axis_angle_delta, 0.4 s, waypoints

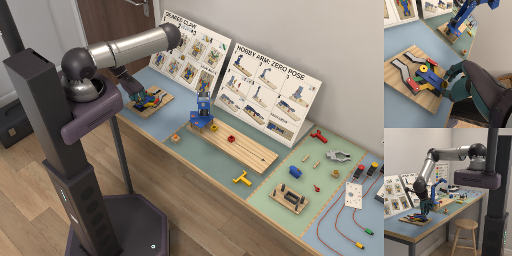R 354 119 62, 0 0 -100, 12 -99 0, 24, tips 15 27 124, 24 66 125, 6 66 125, -10 41 64, -22 40 58. Base. Camera -446 -994 1248, 50 49 -72, 67 -74 -3

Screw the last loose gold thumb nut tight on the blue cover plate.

position: 0.0 0.0 0.0; rotation: -0.01 0.00 1.00 61.5; thumb: 0.0 0.0 0.0; index: 0.0 0.0 0.0; middle: 0.0 -0.1 0.0; ring: 0.0 0.0 0.2; little: 0.1 0.0 0.1
base: 0.0 0.0 0.0
